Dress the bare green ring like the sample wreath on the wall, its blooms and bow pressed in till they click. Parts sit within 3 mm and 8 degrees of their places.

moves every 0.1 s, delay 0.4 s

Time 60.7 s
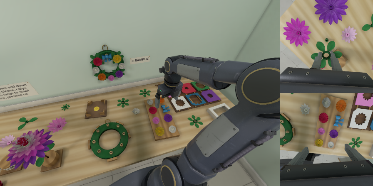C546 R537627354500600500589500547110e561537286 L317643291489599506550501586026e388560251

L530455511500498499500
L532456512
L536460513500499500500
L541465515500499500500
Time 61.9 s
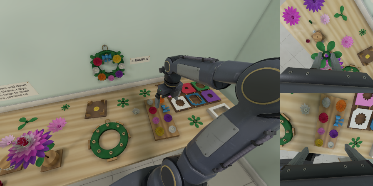C546 R537627354500600500589500547110e560537286 L359602308488599506546500589026e412541242

L552500519500499500500
L552501519
L550505519500499499500
L550511519
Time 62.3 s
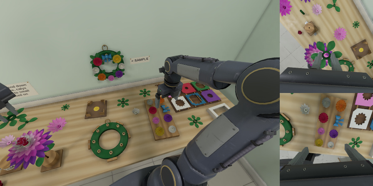C546 R537627354500600500589500547110e560537286 L380601316488599505545500589026e417538241

L548519518500499500500
L545526516501499500500
L539534514501499500500
L534541512500499499500
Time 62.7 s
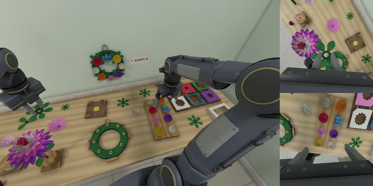C546 R537627354500600500589500547110e560537286 L402603325489599505544501590026e422537244

L527545510500499499500
L523547509501498500500
L521548507
L521549507500499500500
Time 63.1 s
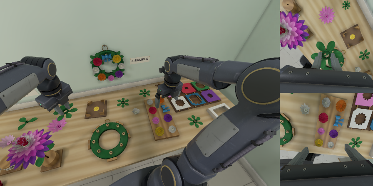C546 R537627354500600500589500547110e560537286 L421617332489599504542501591026e429539254

L520549507
L519549506501499499500
L516550505
L512548503501499500500
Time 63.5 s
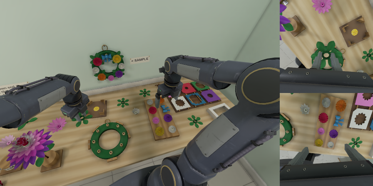C546 R537627354500600500589500547110e560537286 L431638336488599504540501592026e433543264

L506537501
L503526500500500500500
L500512499
L500503499
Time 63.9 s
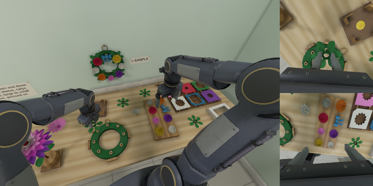C546 R537627354500600500589500547110e560537286 L437658338489599505539500592026e438550276

hold
hold
hold
L499499499
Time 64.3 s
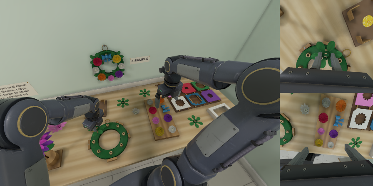C546 R537627354500600500589500547110e560537286 L438666339489599505539500592026e439553280

L498499499
hold
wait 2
L499506498
L498513498
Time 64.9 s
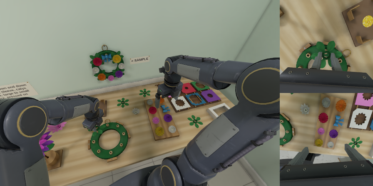C546 R537627354500600500589500547110e560537286 L438666339489599505539500592026e439553280

L498515498
L499512498
L500511498
L500510499
L500506499
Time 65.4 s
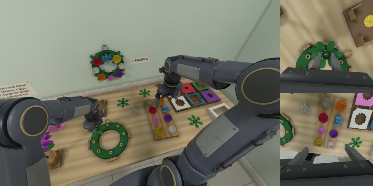C546 R537627354500600500589500547110e560537286 L438668339489599504539500592026e439554281

hold
hold
R491502504500500500460 L500500499500500499510
R481506511500499500460 L500498499
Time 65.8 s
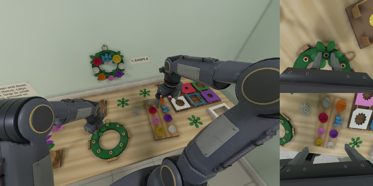C546 R537627354500600500589500547110e560537286 L437673338489599504539500592026e439557284

R470511519500499500460 L499487499
R464514523500499500500 L499474499
R461515525501499500500 L500459499
R459515526501498500460 L500449499
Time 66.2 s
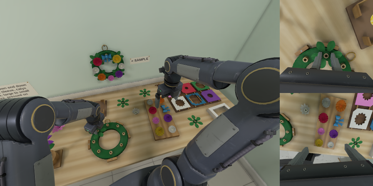C546 R534628355500600500588500547110e559537290 L437674338489599504539500592026e439557284

R459515526501498500460 L499443498
R459516527501499501470 L497442497
R459516527501499501500 L494444494
R459516527 L491445491
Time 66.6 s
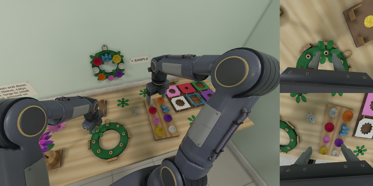C546 R520634365500600499588500548073e551541305 L437662338489599505539500592036e438550276

R459516527500498500500 L485446487
R459515527 L481448483
R459515527 L478450481
R459517527501499501500 L475452479
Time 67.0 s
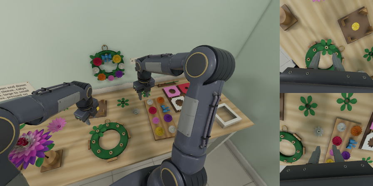C546 R505640376500600500587500550036e543546317 L436641337489599505539500592036e436544266

R462520525501498500500 L471458477500502500500
R464525523501498500500 L466463474499505499500
R471532519 L461472471498511498500
R480536513 L459480470497516497500
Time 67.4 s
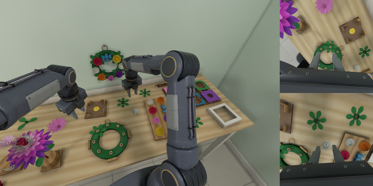C546 R486648389500600499586500551036e526559332 L428617330490599505539500592036e431537250

R490531507 L456486469497518497500
R497522502 L455490469497518497500
R501512500 L455492468497518497500
L459494471497517497500
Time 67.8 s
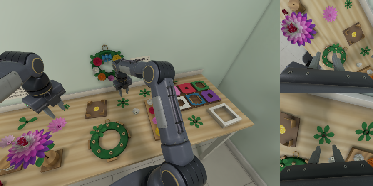C546 R473658397500600499585500553036e517570339 L416604321491600505546500589036e426536241

L467495477498513498500
L476496483499509499500
L489498491499505499500
hold
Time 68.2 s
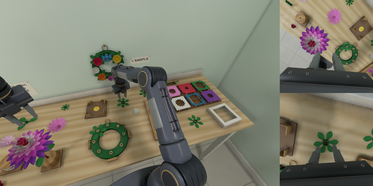C546 R470668399500600500585500553036e514577342 L397599309497600502568500574036e420536232

R500499500
hold
hold
hold
